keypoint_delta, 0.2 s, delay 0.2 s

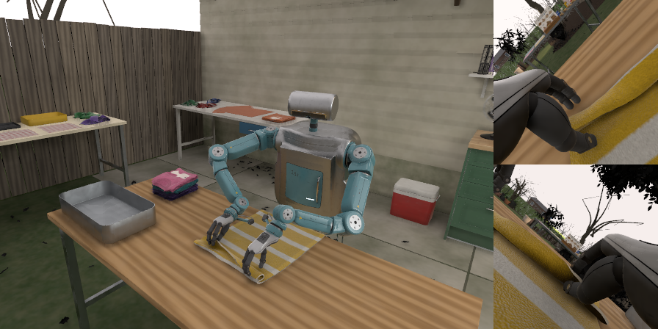R -119 752 1118, -36 75 -55, -42 -66 -63, 2, tips 16 39 123, 21 55 124, 4 57 124. L 43 743 953, -11 99 -11, 71 15 69, 56, tips 15 -11 124, 22 -83 125, 4 -83 125. Base. Camera 1576, 1 34 94, 100 -2 0

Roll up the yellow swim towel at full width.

R500501500502503504498497498t499494502i500503501m500495501 L490511493520496519508507508t500504500i500497500m500496500 B500500500
